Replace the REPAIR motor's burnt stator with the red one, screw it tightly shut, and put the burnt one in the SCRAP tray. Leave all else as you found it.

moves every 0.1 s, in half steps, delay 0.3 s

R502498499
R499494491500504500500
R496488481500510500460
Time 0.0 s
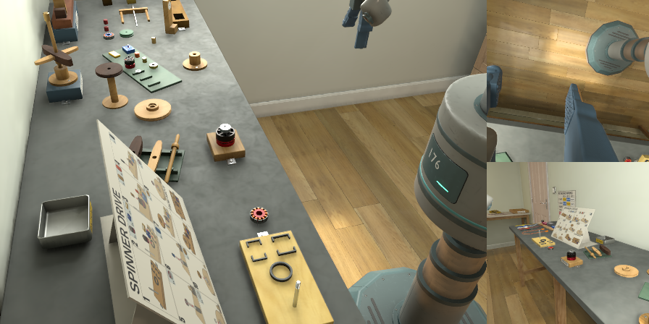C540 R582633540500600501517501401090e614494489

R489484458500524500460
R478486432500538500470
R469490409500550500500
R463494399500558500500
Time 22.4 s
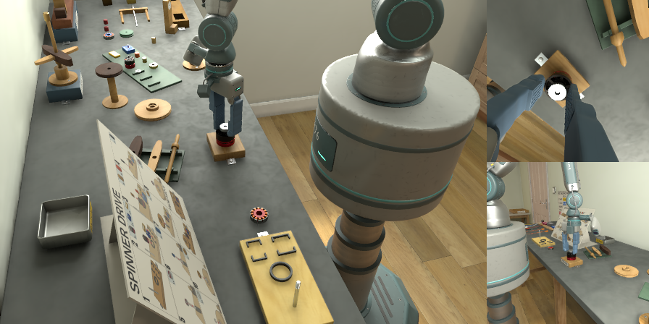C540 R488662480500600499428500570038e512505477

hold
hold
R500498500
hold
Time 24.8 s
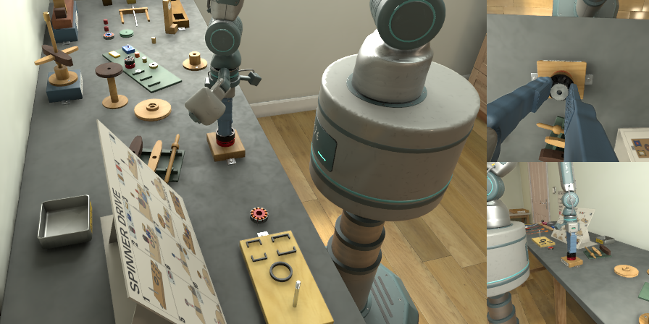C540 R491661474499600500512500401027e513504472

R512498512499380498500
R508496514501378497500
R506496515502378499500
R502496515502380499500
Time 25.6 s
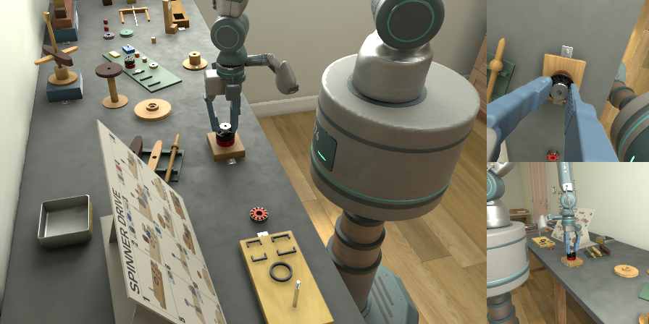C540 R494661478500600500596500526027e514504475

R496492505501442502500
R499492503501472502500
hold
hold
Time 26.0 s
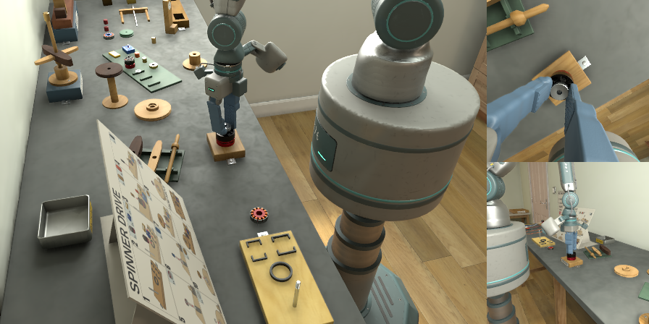C540 R493661480501600500557500582027e514504477

R502492499500502500511
hold
hold
hold
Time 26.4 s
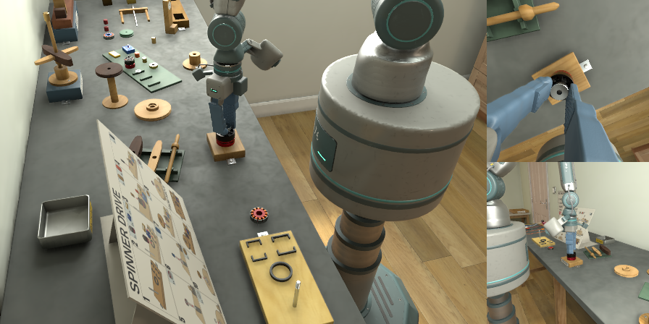C540 R493661480500600500550500587027e514504477

R502498499501502502500
R504502500501516502500
R509504499500536500500
R511502496500568500500
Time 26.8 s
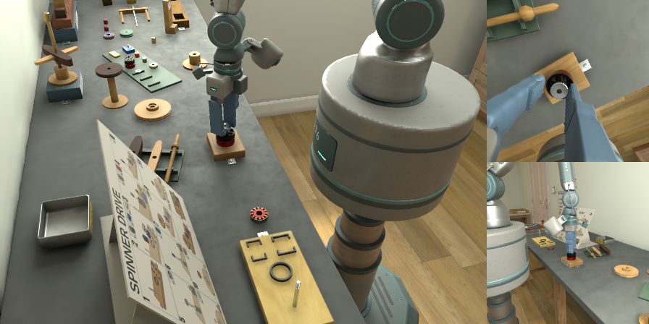C540 R493661480500600500551500586038e514504477

R511500491500596500500
R510498485500614500500
R507498484500620500500
R504498484500622500500
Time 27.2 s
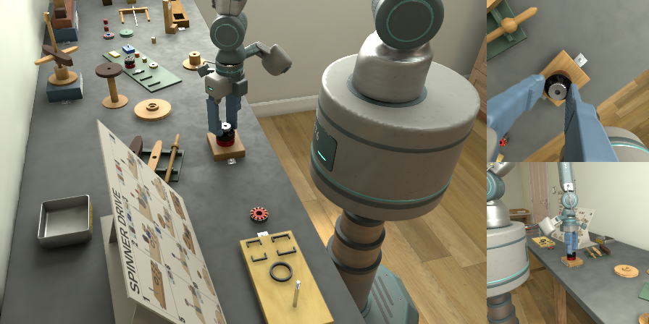C540 R494661480500600500577500564038e514504477

R501498483502622499500
R497498483502622499500
R493498483501622502500
R490498487501622502500
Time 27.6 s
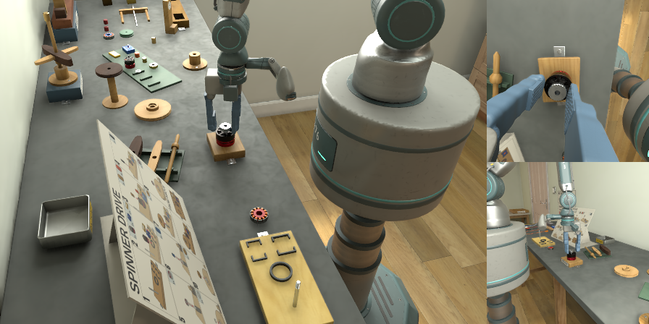C540 R495661477500600500599500485038e514504475

R489498490500620500500
R486498492500620500500
R486498497501622502500
R486498499501622502500
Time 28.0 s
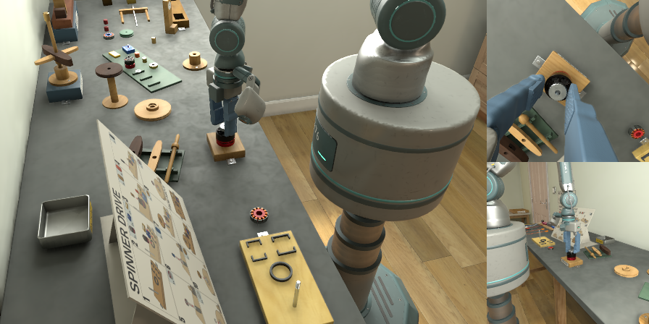C540 R493661474500600501553500415038e513504472

R486498504501620502500
R488498507501620502500
R489498509501620502500
R491498512501620502500
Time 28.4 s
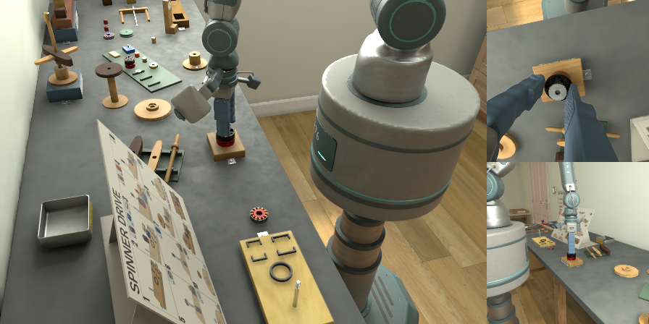C540 R490662473501600500470500405038e513505472

R495498515502620499500
R498498515502622499500
R500498516503622501500
R505496516503620501500
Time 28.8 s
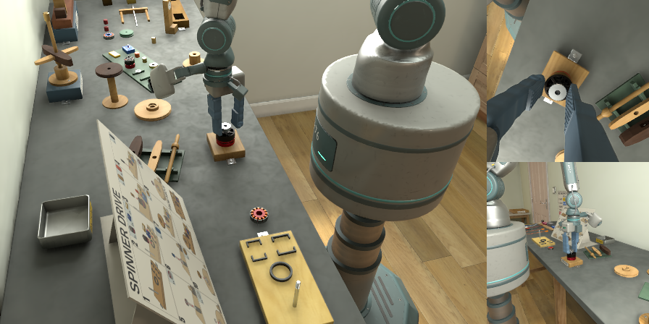C540 R487662476500600500408500460038e512505473

R508496514503620501500
R512498512503618501500
R514498508503610501500
R512498505500584500500
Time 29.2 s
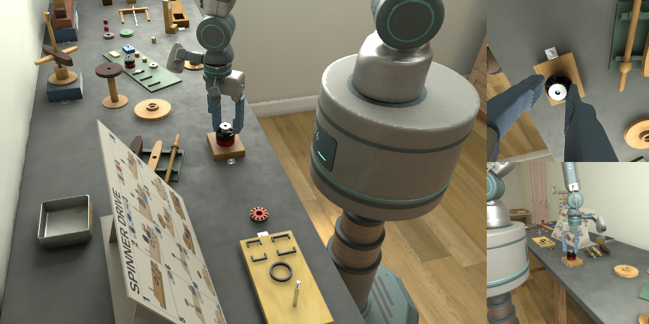C540 R487661479500600500410501544038e512505476

R510498501500556500462
R506498499500528500500
hold
hold
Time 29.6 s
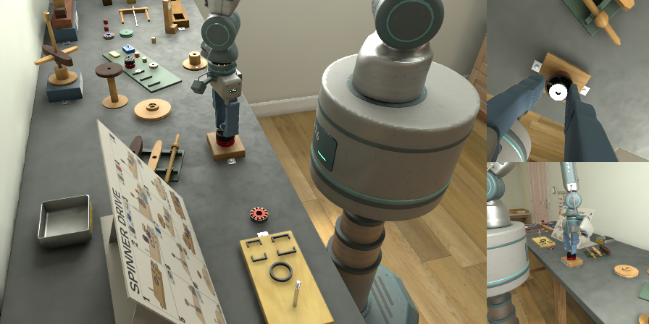C540 R489662481500600500459500591038e513505477

hold
hold
R501498502500498500500
R500498500500484500500
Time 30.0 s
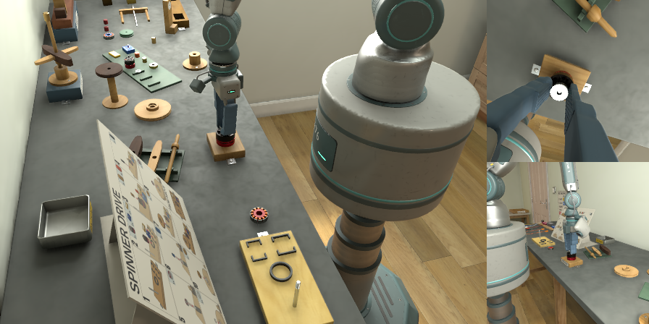C540 R490662481500600500466500594027e513505477

R497498499500464500500
R495498496499430498500
R493498492499402498500
R494498490497386499500
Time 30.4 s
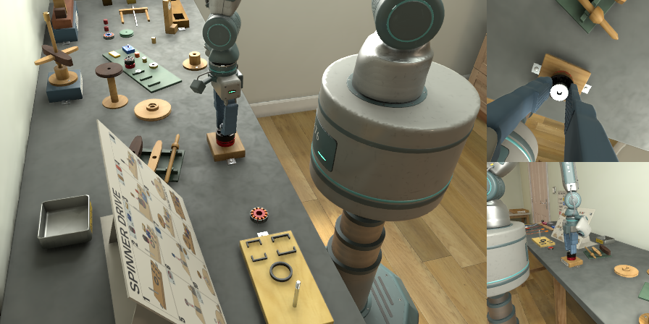C540 R489662480500600500460500592027e513505477

R496498486497382499500
R499498487497380499500
R502498485497380499500
R505498485497380499500
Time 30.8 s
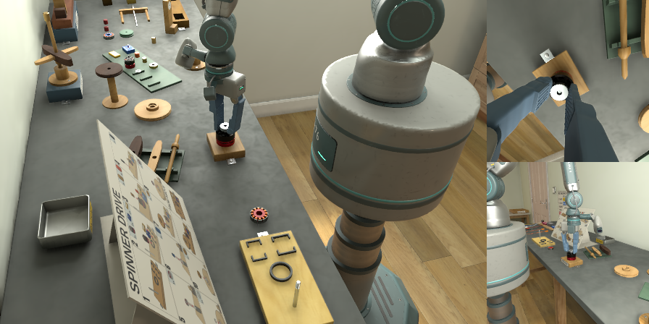C540 R488662479500600501416500554027e513505476

R508498486496380498500
R511498487496380498500
R514498489497380499500
R517498493499378498500
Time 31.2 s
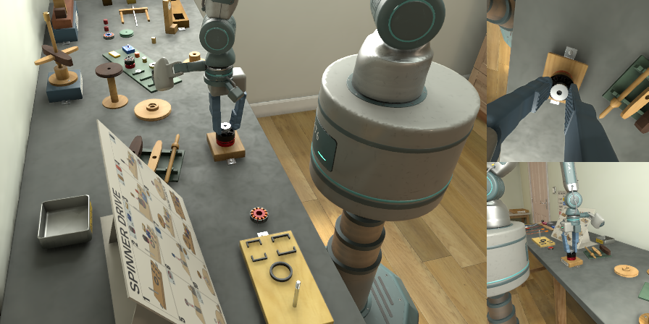C540 R488661476499600501408500461027e512505474

R518498494499378498500
R518498499499378498500
R517498501499380498500
R516496504499380498500
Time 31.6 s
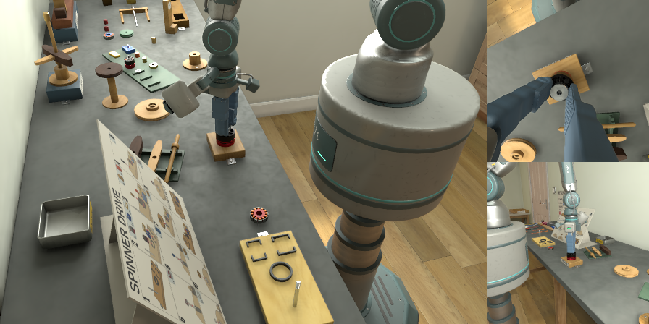C540 R490661474499600500469500405027e513505472

R516496507499378498500
R515496510501378497500
R512496512501380497500
R508496514501380497500
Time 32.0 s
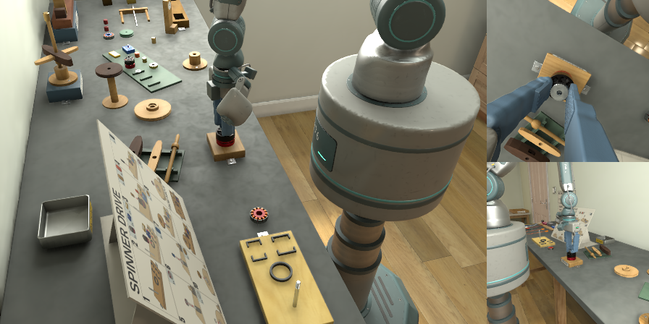C540 R492661474499600500552501414027e513504472

R506496515501380497500
R502494515501378497500
R499494514500378500500
R497494514500382500500
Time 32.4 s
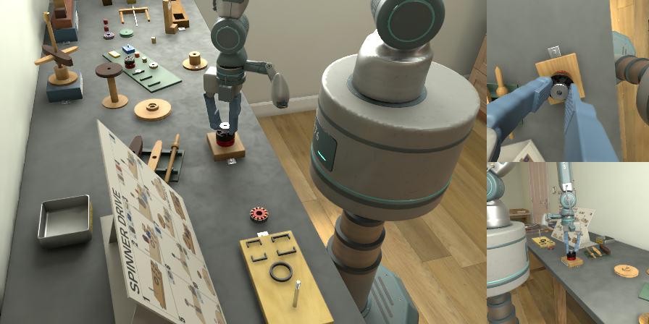C540 R494661477499600500599501483027e514504474

R494492510500390500500
R495492508501414502500
R498492504501442502500
R499492503501472502500
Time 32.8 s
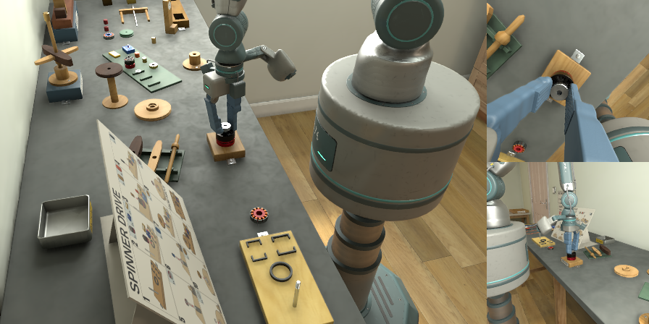C540 R493661479500600500578500563027e514504476

hold
hold
R502492499500500500511
hold
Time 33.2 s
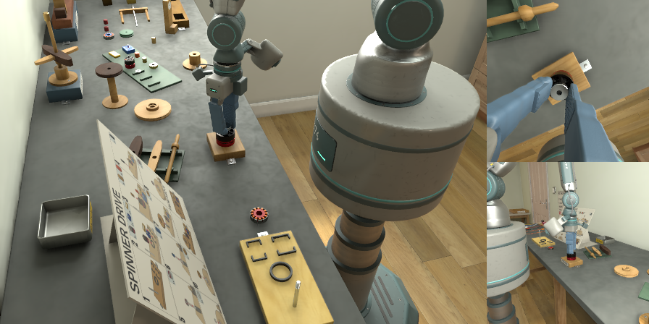C540 R493661480500600500551500586027e514504477

hold
hold
R502498499501504502500
R504500500501518502500
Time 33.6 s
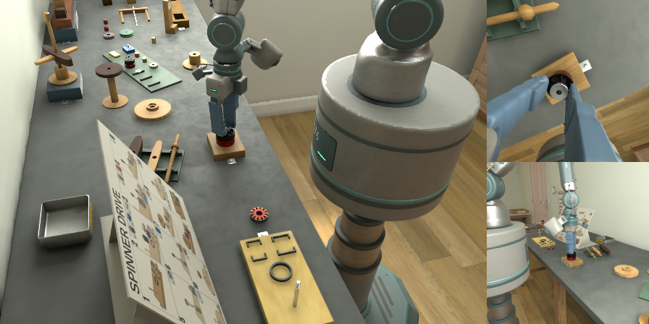C540 R493661480501600500550500587038e514504477

R509502499500536500500
R511502496500568500500
R511500491500596500500
R511498487500614500500
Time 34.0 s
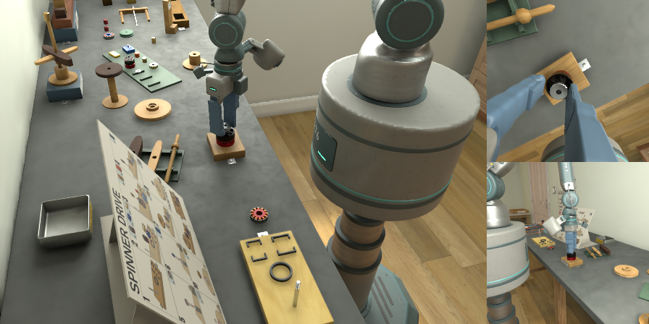C540 R493661480500600501557500582038e514504477

R509498483500620500500
R503498482502622499500
R500498481502622499500
R497498483501622502500
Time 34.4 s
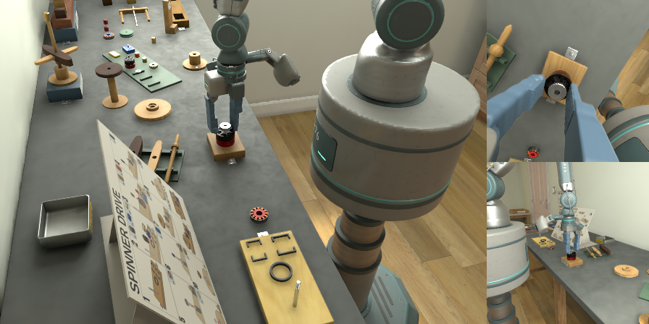C540 R495661479500600500596500528038e514504476

R494498485501622502500
R491498489500620500500
R487498489500620500500
R487498494501622502500
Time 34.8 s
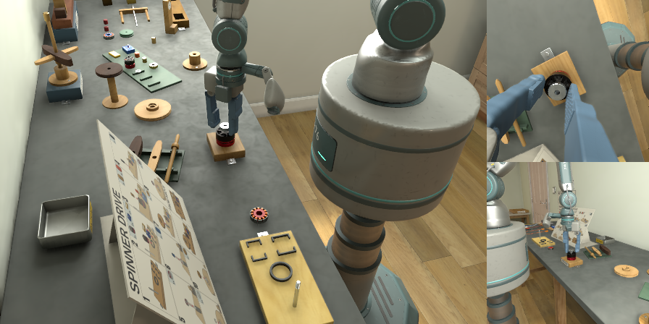C540 R494661475500600501583500445038e514504473

R488498495501622502500
R486498499501620502500
R485498502501620502500
R486498508501620502500
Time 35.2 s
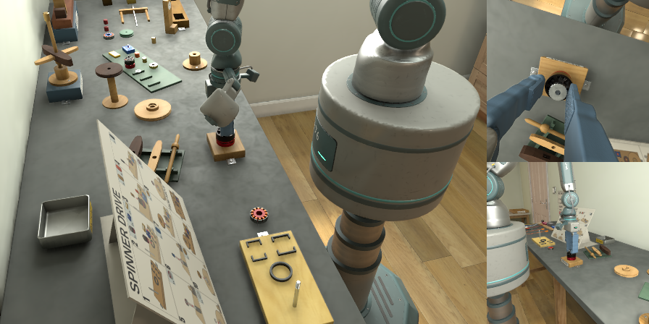C540 R491661474501600501512500401038e513504472

R490498511500622500500
R491498512500622500500
R494498513501620502500
R498498515503620501500
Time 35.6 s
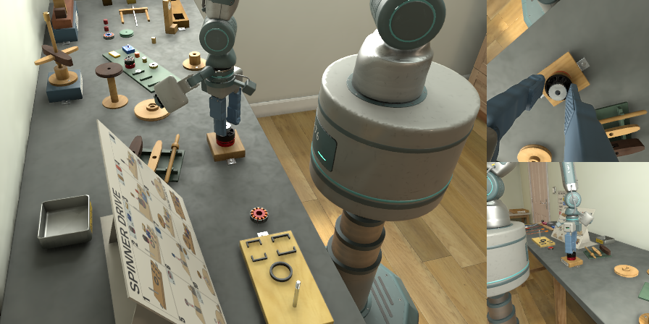C540 R488661475500600500433500426038e513505472

R503496517503620501500
R505496516503620501500
R508498514503620501500
R512498512502618499500
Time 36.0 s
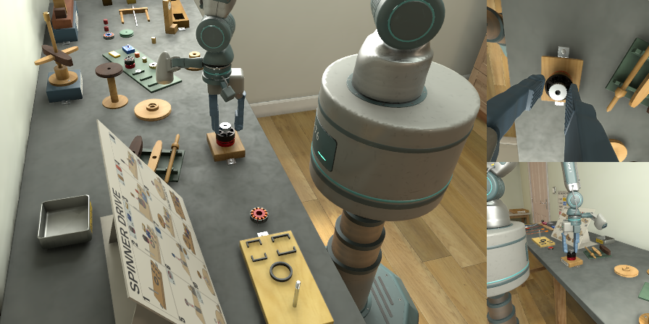C540 R487661478500600499400500503038e512505475

R515498510502610499500
R512498505500584500500
R509498499500556500462
R506498499500528500500
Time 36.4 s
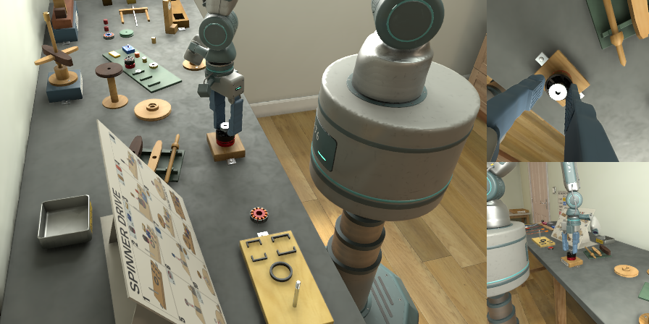C540 R488661480500600500436500577038e513505477

hold
hold
hold
hold
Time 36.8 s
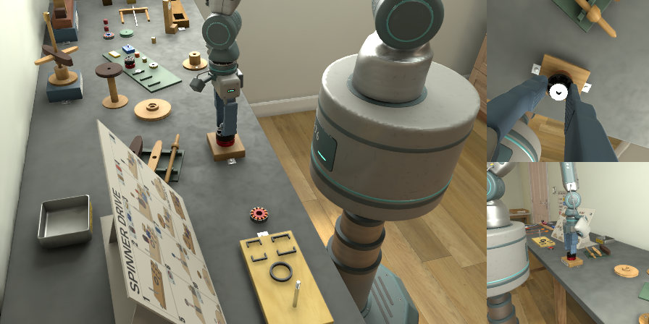C540 R490661481500600500467500594028e513505477

R500498500500496500500
R500498500500482500500
R496498498500464500500
R495498496500432500500
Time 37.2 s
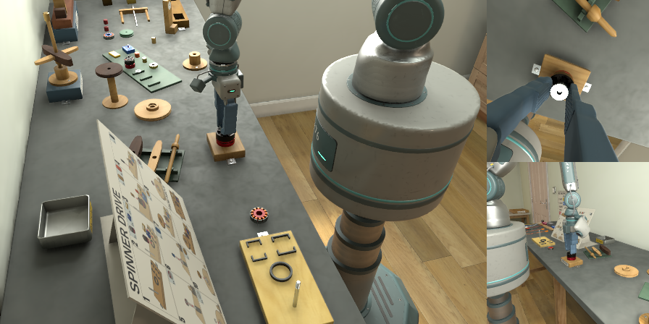C540 R490661481500600500467500594027e513505477

R493498492500402500500
R493498488499386498500
R496498486497382499500
R498498485497380499500
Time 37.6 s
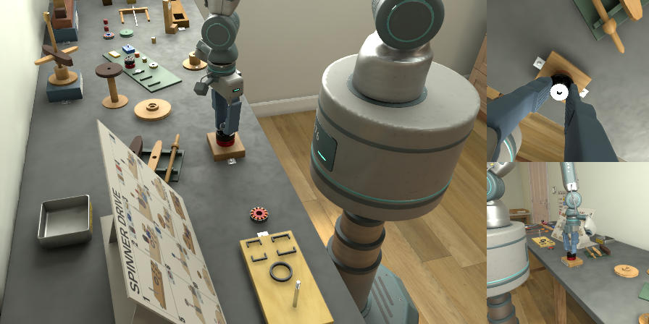C540 R489661480500600500436500577027e513505477

R502498485497380499500
R505498485497380499500
R510498485497380499500
R512498486496378498500
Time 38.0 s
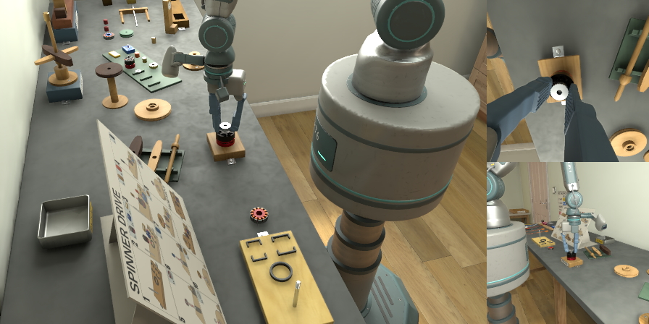C540 R487661478500600501400500503027e513505475

R514498489498378497500
R517496493499380498500
R518496494499380498500
R520496498499380498500
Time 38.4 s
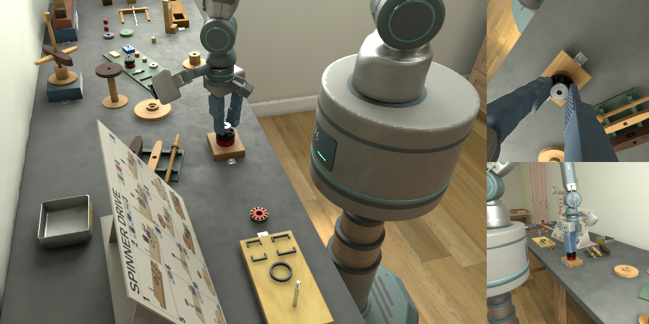C540 R488661475500600500432500426027e513505473

R519496500499380498500
R519496505499380498500
R517496509501380497500
R515496510501380497500
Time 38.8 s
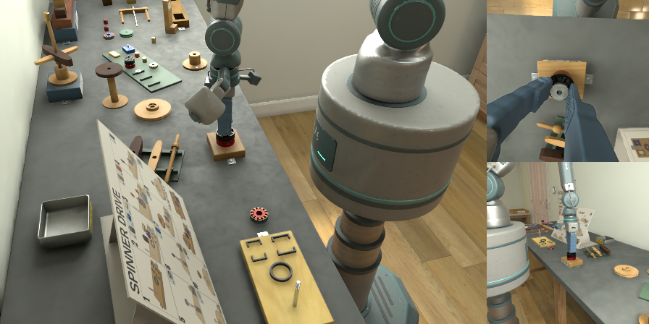C540 R491661474499600500512500401027e513504472

R513496513501380497500
R509496515499380498500
R506496515501380497500
R502494515502380499500
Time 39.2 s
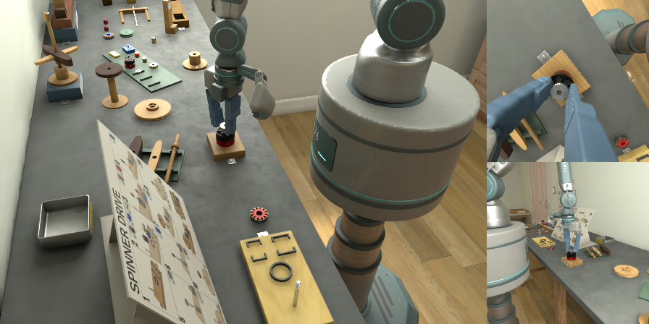C540 R493661475499600500583501444027e514504473

R499494514502380499500
R497492514500382500500
R495492512500390500500
R495492508500416500500
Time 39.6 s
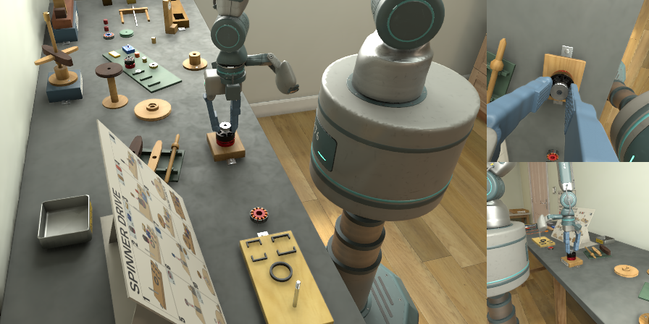C540 R494661478500600500596500526027e514504475

R496492505501444502500
R499492503501472502500
hold
hold
